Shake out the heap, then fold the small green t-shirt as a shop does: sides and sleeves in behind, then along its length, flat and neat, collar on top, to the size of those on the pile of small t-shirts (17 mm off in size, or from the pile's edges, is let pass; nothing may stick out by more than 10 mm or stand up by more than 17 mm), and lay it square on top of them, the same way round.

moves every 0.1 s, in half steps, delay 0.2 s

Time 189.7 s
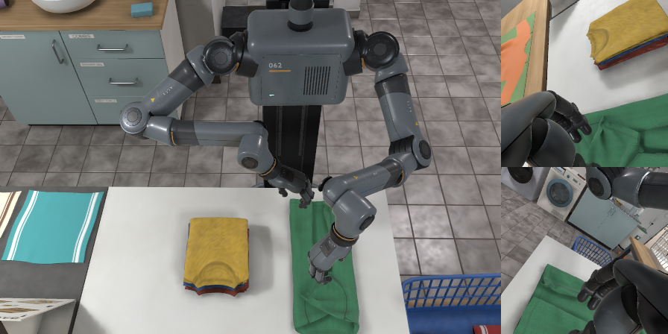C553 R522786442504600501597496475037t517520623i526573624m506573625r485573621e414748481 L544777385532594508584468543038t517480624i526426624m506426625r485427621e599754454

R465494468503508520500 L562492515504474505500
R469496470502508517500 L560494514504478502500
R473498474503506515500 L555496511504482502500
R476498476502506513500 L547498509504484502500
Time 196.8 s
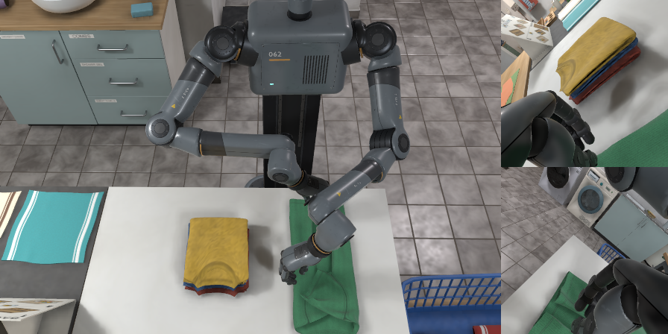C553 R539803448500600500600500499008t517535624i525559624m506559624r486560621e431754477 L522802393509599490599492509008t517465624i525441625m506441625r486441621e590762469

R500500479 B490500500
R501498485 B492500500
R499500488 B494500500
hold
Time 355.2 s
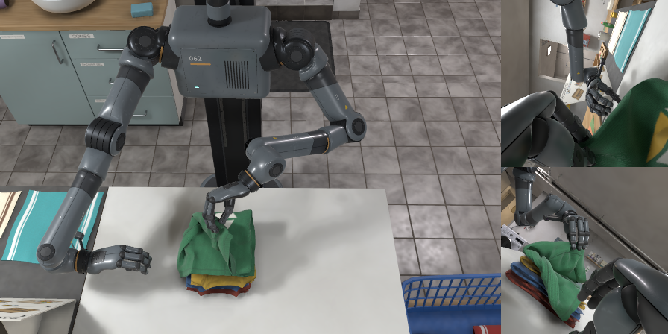C553 R415803397571571499571429499040t517519624i526575625m506575625r485575621e392748466 L468778414477572434594534505000t515463624i524449625m506448626r487452621e566778499

Ri501512499m500516500r499516499
Ri501508500m500517499r499514498
Ri501506500m500517498r499511499
Ri500505500m500514498r499507500
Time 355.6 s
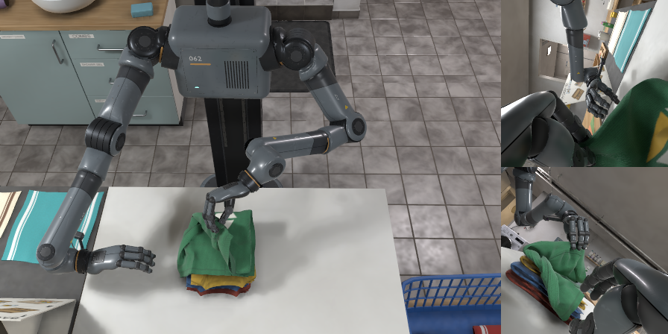C553 R415803397571571499571429499044t519533624i528593625m506595626r483595621e392748466 L468778414477572434594534505000t515463624i524449625m506448626r487452621e566778499

Ri501506499r500505500
Ri501506499m500504499r500505500
Ri501505499r500505500
Ri500504499r500505499
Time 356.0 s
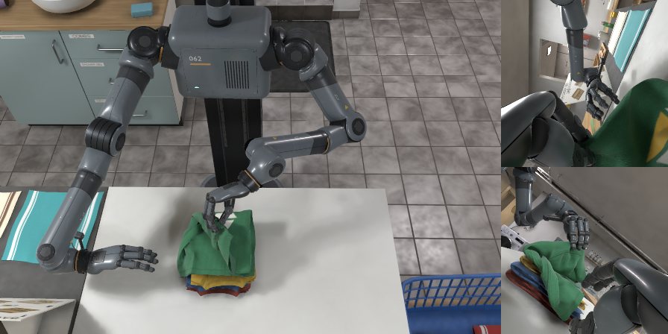C553 R415803397571571499571429499055t519534624i528600624m506611624r482605620e392748466 L468778414477572434594534505000t515463624i524449625m506448626r487452621e566778499

Ri500504499
Ri500504499
R504504502i500504499r500501500e497536514
R507508504500498500500i500503499e497562530
R510512507e503556529
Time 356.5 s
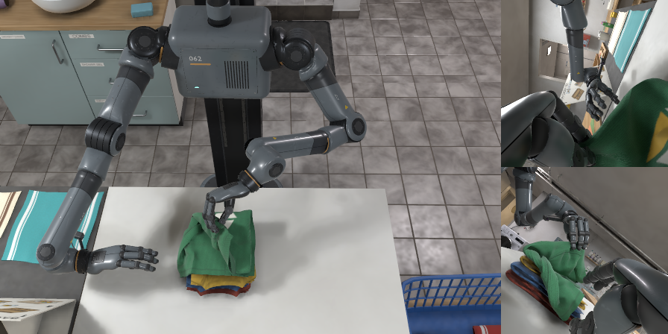C553 R415803397571571499571429499060t519534624i529608623m506612624r482611619e392748466 L468778414477572434594534505000t515463624i524449625m506448626r487452621e566778499

R510512507e504544522 L500498500
R514512508e503534520
R518514509e506528519
R518516509e507528517
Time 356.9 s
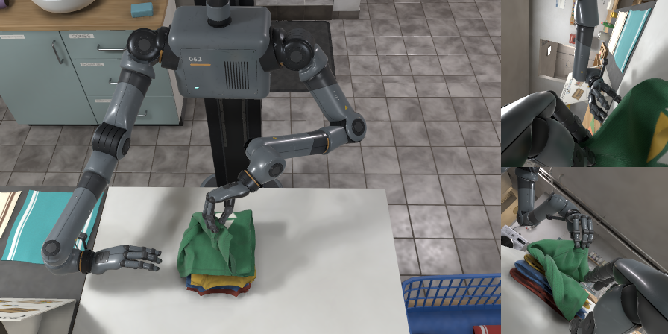C553 R417806398571571499571429499060t519534624i529610622m506612624r482612620e392759472 L468778414477572434594534505000t515463624i524449625m506448626r487452621e566778499

R519516510499500497500e509528516
R522516510e512526516
R525514509e510522515
R528514508501500498500
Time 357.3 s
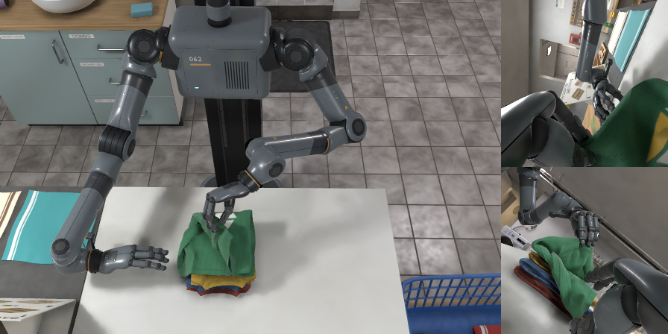C553 R421809400571570499570429500060t519534624i529610622m506612624r482611620e393765476 L468778414477572434594534505000t515463624i524449625m506448626r487452621e566778499

R526512507
R527508505
R529508504
R529506504
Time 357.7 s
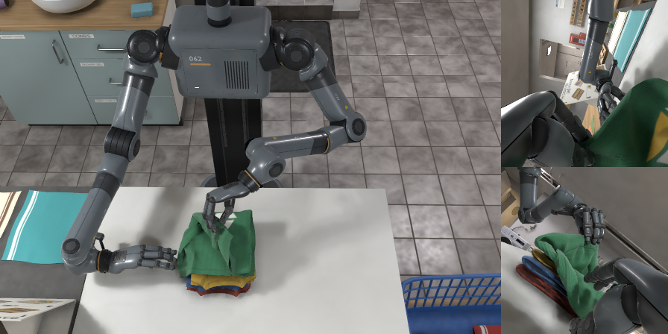C553 R426812402572570499570428499060t519534624i529610622m506612624r482611620e396770478 L468778414477572434594534505000t515463624i524449625m506448626r487452621e566778499

R530504503
R530504500
R530502495
R531500494
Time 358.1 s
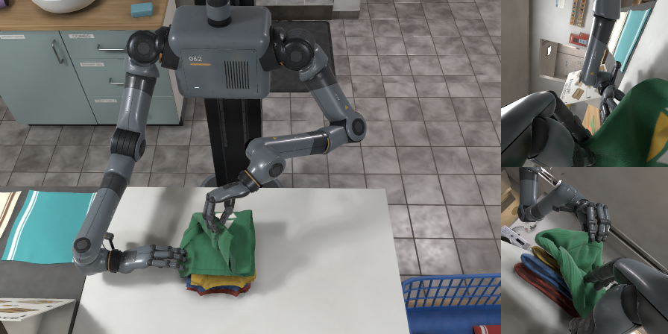C553 R433813402572570499570428499060t519534624i529610622m506612624r482611620e399773481 L468778414477572434594534505000t515463624i524449625m506448626r487452621e566778499

R530498491
R530496486
R526490485e500492491
R517482489e494498499
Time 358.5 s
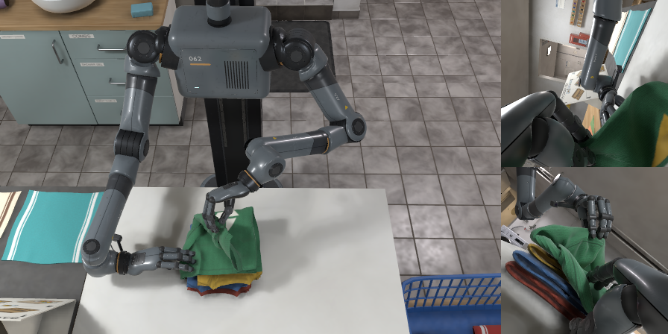C553 R439813400572569499569428499061t519534624i529610622m506612624r482611620e402773480 L468778414477572434594534505000t515463624i524449625m506448626r487452621e566778499

R506476494e495502504
R501474498
R498472499
R496474500
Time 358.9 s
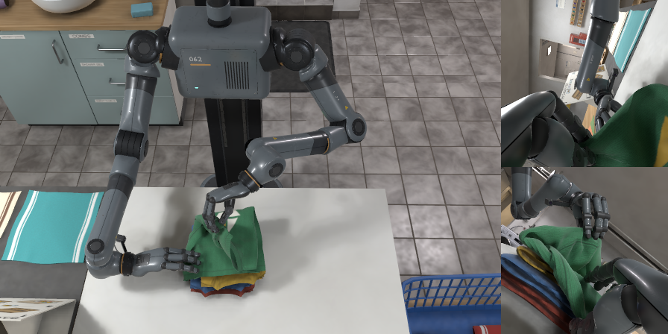C553 R442809398572570500570428499061t519534624i529610622m506612624r482611620e402773479 L468778414477572434594534505000t515463624i524449625m506448626r487452621e566778499

R493478501
R491484500
R491486500
R491488500
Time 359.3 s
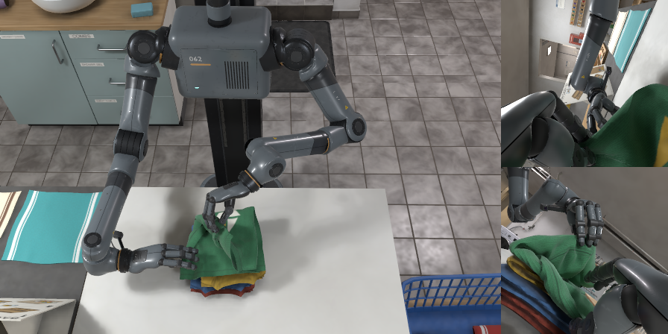C553 R441804398572569499569428499061t519534624i529610622m506612624r482611620e401774481 L468778414477572434594534505000t515463624i524449625m506448626r487452621e566778499

R493492501
R497494501
hold
R500500500
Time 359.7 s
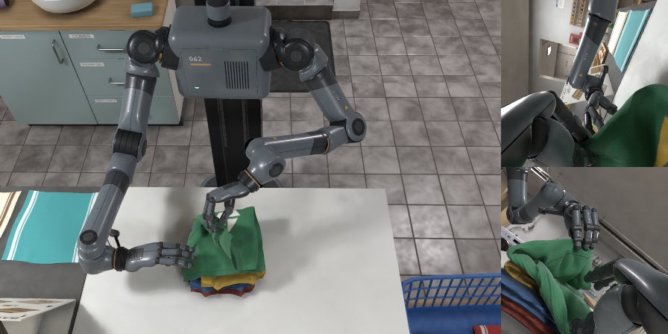C553 R440801398572569499569428499061t519534624i529610622m506612624r482611620e400774481 L468778414477572434594534505000t515463624i524449625m506448626r487452621e566778499

hold
Rt497500500i499494502m500492501r501493502
R500494500499500502500t497502500i499492503m500490501r501491502
R500488500t498502500r501492501
R502484501500500504500t499502500i499492501m500495500r500495500
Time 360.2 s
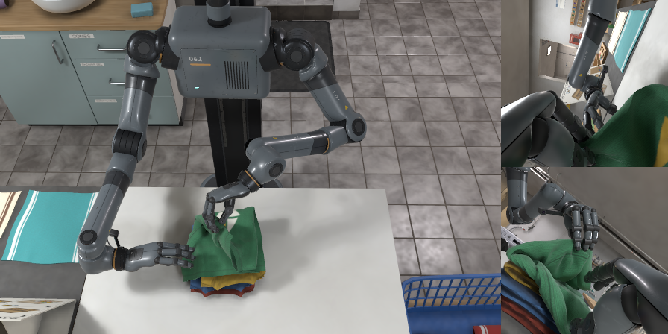C553 R440801398572569499569428499059t519534624i529609622m506611624r482610620e400774481 L468778414477572434594534505000t515463624i524449625m506448626r487452621e566778499

R504480500501500507500t500503500m500495500r500496500
R505478498501500507500m500495500r500495500
R505478498499500506500i500497500m500495500r500495500
R507478499501500507500t500502500i500495500m500495500r500495500
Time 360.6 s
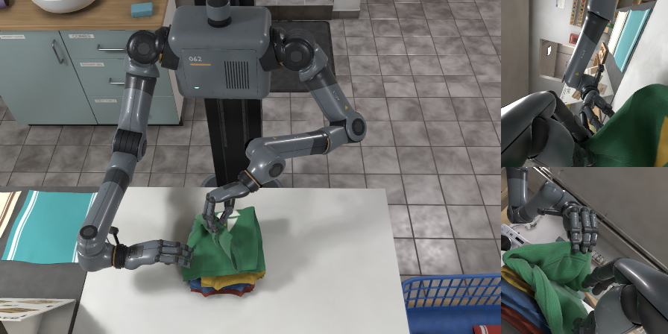C553 R440798398570572499572430499047t517536624i528597625m506601625r483601621e400774481 L468778414477572434594534505000t515463624i524449625m506448626r487452621e566778499

R509480500500500509500t500502500m500495500r500495500
R512486499500500509500t500502500i500496500m500495500r500495500
R516492500500500509500t500502500i500496500m500495500r500495500
R521494500500500509500t500503500i500496500m500495500r500495500
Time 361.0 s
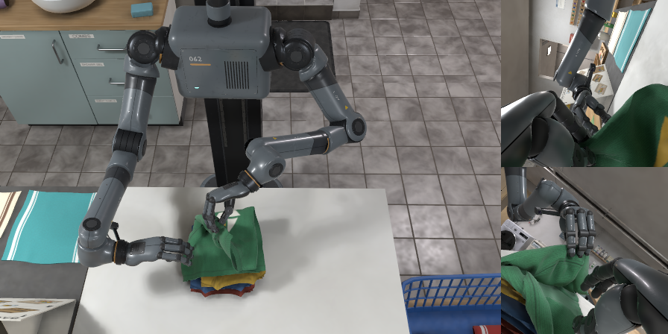C553 R441793398565576499576435499038t517539624i528593625m506595625r483595621e400774482 L468778414477572434594534505000t515463624i524449625m506448626r487452621e566778499

R525496500500500509500i500496500m500495500r500495500
R528496499500500509500i500496500m500495500r500495500
R530496500499500511500i500496500m500495500r500495500
R530496498501500512500i500496500m500495500r500495500
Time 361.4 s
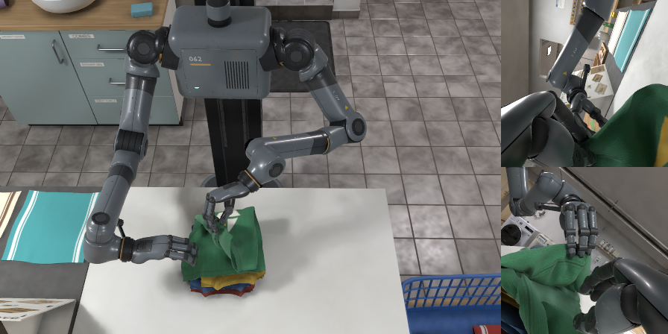C553 R445792397560580499580440499030t517542624i527588625m506589625r484589621e401775482 L468778414477572434594534505000t515463624i524449625m506448626r487452621e566778499

R530498498502502510500i500496500m500495500r500495500
R530498500501502507500i500496500m500495500r500495500
R529500502499500506500i500495500m500495500r500495500e498498499
R527504501499500506500i500495500m500495500r500495500e490494497
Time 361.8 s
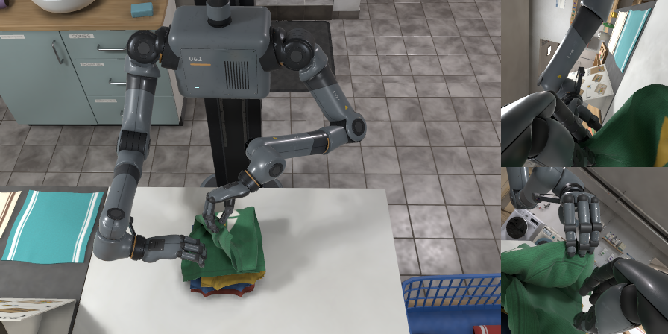C553 R452792397553585500585447499024t517542624i527584625m506583625r484583621e403775481 L468778414477572434594534505000t515463624i524449625m506448626r487452621e566778499

R527510501499500506500i500495500m500495500r500495500e496498498
R529514502500500504500i500495500m500495500r500495500
R527516501500500504500i500495500m500495500r500495500
R521518502500500504500i499495500m500495500r500495500
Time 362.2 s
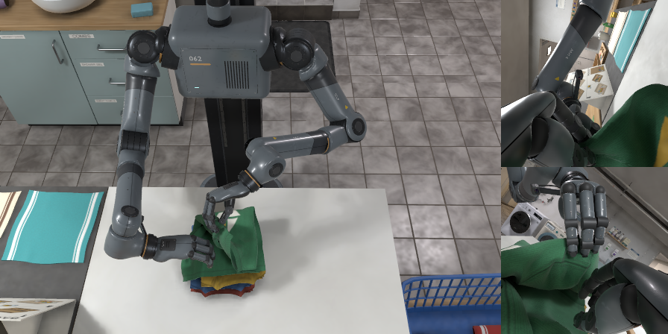C553 R458793397549587499587451499018t517542624i526578625m506576625r485577621e403774481 L468778414477572434594534505000t515463624i524449625m506448626r487452621e566778499

R519518503500500504500i499494500m500495500r500495500
R512516502i499494500m500495500r500495500
R508516502i499494500m500495500r500495500e494498499
R504518500i499494500m500495500r500495500e488496501
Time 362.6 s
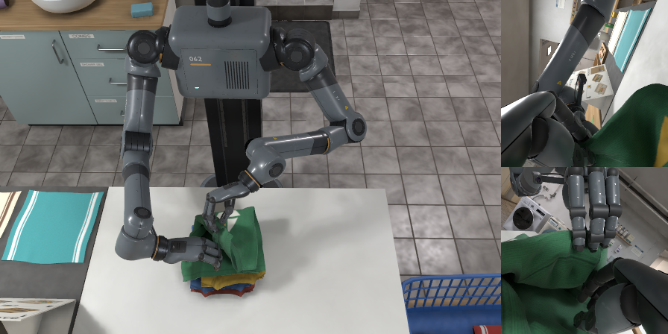C553 R463797398546589500589454499012t517543624i526572625m506570625r485571621e405775481 L468778414477572434594534505000t515463624i524449625m506448626r487452621e566778499

R502516501t500502500i499494500m500495500r500495500e491498500
R504516502t500503500i499494500m500495500r500495500e496502500
R504518502i499494500m500495500r500495500
R504516500t500499501i499494500m500495500r500495500
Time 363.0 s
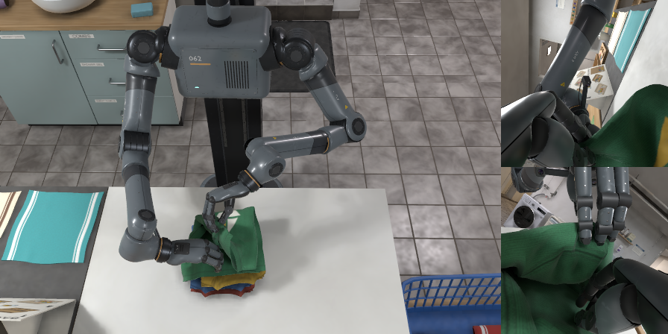C553 R464800398546589499589454499003t517545623i525564625m506564625r486565621e403774481 L467778414477572434594534505000t515463624i524449625m506448626r487452621e566778499

Ri499493500m500495500r500495500
Ri499491499m500494500r500495500
Ri499490498m500494499r500495500
Ri499489498m500493499r500495500
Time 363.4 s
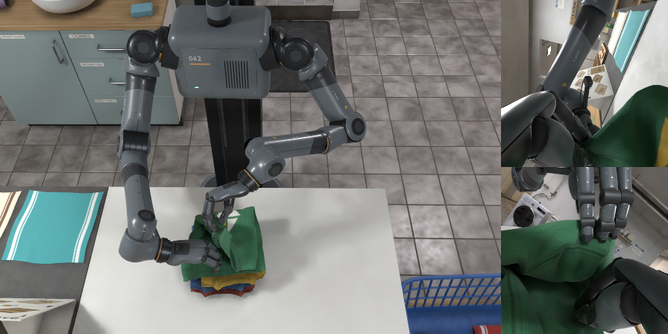C553 R464800398546589499589454499000t517550622i525560626m506559625r486559621e403774481 L467778415477572434594534504000t515463624i524449625m506448626r487452621e566778499

Ri499489498m500493499r500494500
Rm500493499r500494500
Rm500492499r500495500
R500512500t502513495i499485495m500494496
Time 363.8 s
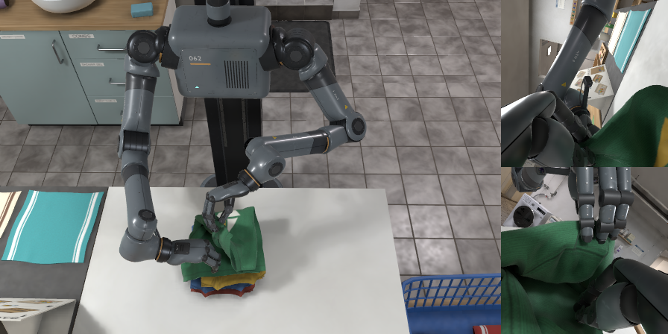C553 R464800398546589499589454499000t517548623i524557627m506555626r487553621e403774481 L467778415477572434594534505000t515463624i524449625m506448626r487452621e566778499

R496508498t504527487i498477491m500490494
R494506499t507537479i498472486m500488492
R492506498
R489504499t507535480i498473487
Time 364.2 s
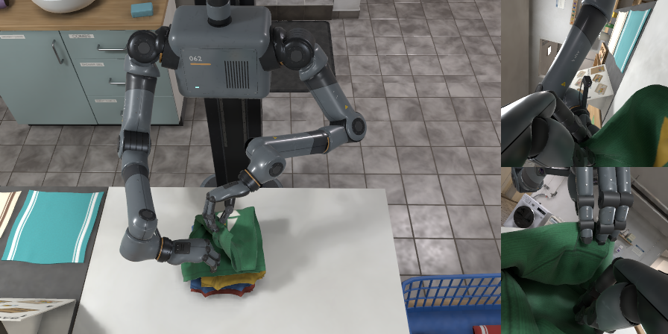C553 R464800398546589499589454499000t516548623i524554626m506552625r487548621e403775481 L468778414477572434594534505000t515463624i524449625m506448626r487452621e566778499

R486502501
R484504500
R484502500
R484502500
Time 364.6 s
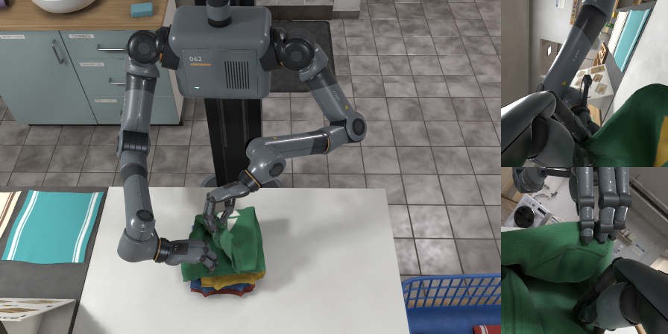C553 R462800398546589499589454499000t515550622i524554626m506553626r487548621e402775481 L468778414477572434594534505000t515463624i524449625m506448626r487452621e566778499

R483502502
R483502502
R484502500
R484502500
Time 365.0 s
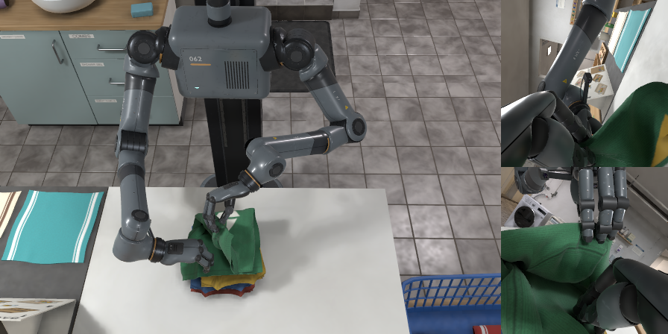C553 R459800398546589499589454499000t515550622i524553626m506553626r487548621e401775482 L468778414477572434594534505000t515463624i524449625m506448626r487452621e566778499

R486502501
R488502501
R493502501
R496502500
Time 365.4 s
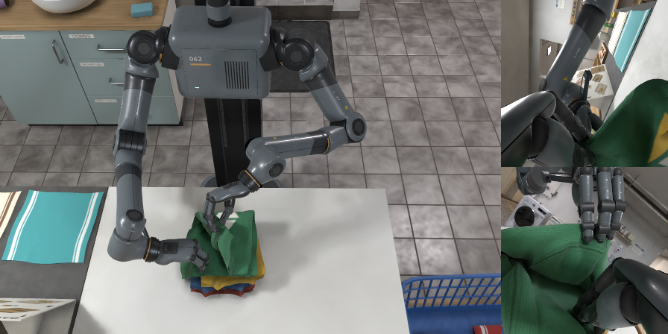C553 R456800398546589499589454499000t515550622i524553626m506553626r487548621e399775482 L468778414477572434594534505000t515463624i524449625m506448626r487452621e566778499

hold
hold
R496496500501500498500t507532481i498474487m500487492
R493490501t505518490i499484493m500495496r499506500
R490484502500500496500t502492499i500502498m500507498r499513500
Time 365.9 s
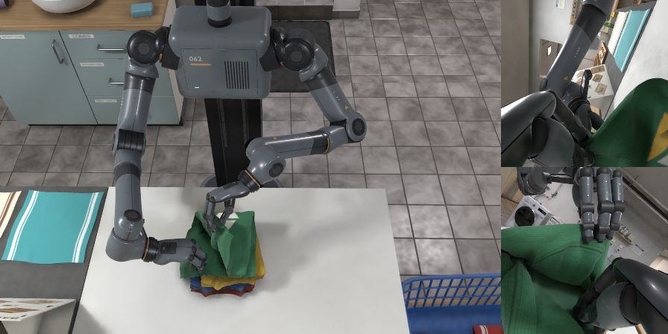C553 R455800398546589499589454499000t515550622i524553626m506553626r487548621e399775482 L468778414477572434594534505000t515463624i524449625m506448626r487452621e566778499

R488480501499500493500t501476502i501513499m500513499r498517501
R484484500499500493500t502479502i501513500m500512500r499511500
R479488500500500491500t501481502i501511500m500510501r499509500
R470494500501500489500
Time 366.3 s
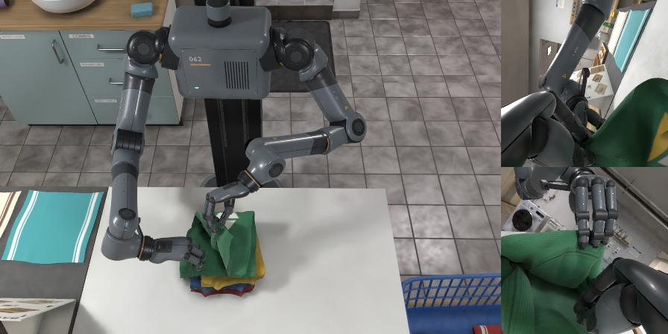C553 R453797398549587499587451499000t516544622i524557625m506559624r486559621e398775482 L468778414477572434594534505000t515463624i524449625m506448626r487452621e566778499

R465496502499500488500m500502500
R461498502499500488500t500499500i500501500r500502500
R460498503499498488500
R460498503499498488500
